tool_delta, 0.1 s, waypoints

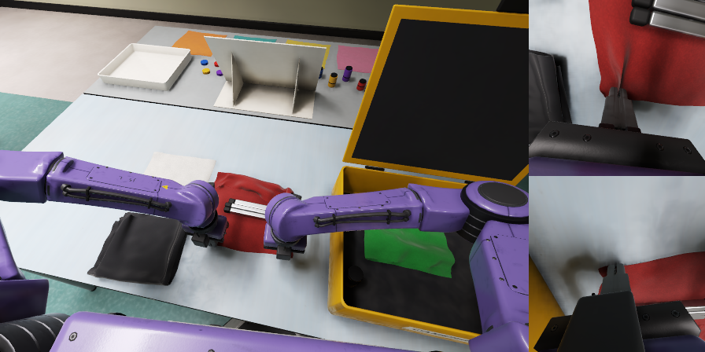R 49 625 199, 1 100 -1, -99 1 13, 2. L -140 622 228, 0 100 -1, 98 0 -22, 2. Base. Head 6 54. Camera 643, 0 81 58, 100 0 0

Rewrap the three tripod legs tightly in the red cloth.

R491498481500500500499 L510499482500500500498 B500500500 E500503
